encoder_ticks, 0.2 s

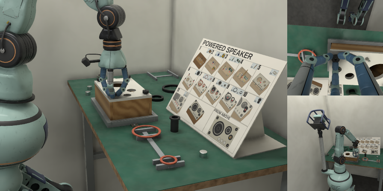R joints 30 1 133 8 37 -99, 262 -158 111, 0 0 -100, 44 90 0, 15, tips 0 -15 146, 14 8 146, -13 9 146. Torso joints 209. Base. Camera -30 -1246 481, 33 89 -32, 94 -34 0
2387,2054,3565,2140,2474,917,15,0,-15,146,14,8,146,-13,9,146,209,0,0,2048

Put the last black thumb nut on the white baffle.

2390,2059,3562,2144,2478,1251,0,1,-4,141,-3,-1,137,1,1,139,209,0,0,2048
